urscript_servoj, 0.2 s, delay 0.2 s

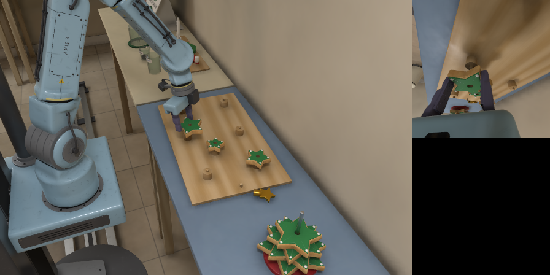R joints -39 17 -29 131 -9 34 53, 427 57 73, 11 -13 -99, 77 63 0, 50. Torso joints 469. Camera 169 -785 719, 27 72 -64, 94 -35 0
servoj([-0.6725, 0.3031, -0.5143, 2.2854, -0.1589, 0.5891, 0.9258])
rq_move(76)
set_torso([0.469])

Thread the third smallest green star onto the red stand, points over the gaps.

servoj([-0.4854, 0.2303, -0.4731, 2.2769, -0.1780, 0.6163, 0.5939])
rq_move(85)
